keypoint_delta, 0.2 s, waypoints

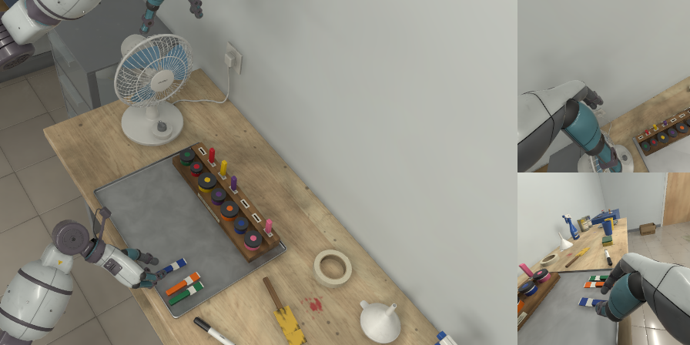R -126 1321 655, 59 70 40, 54 2 -84, 9, tips 22 37 154, 24 79 155, 8 54 93. L -116 789 1045, 0 100 0, -80 0 -60, 119, tips 21 14 152, 30 -130 154, 6 -130 154. Base. Camera 1371, 9 79 60, 99 -12 0

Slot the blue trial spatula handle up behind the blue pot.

R500503499500500502504500494t500500500i500500500m500500500 L500500500 B500500500
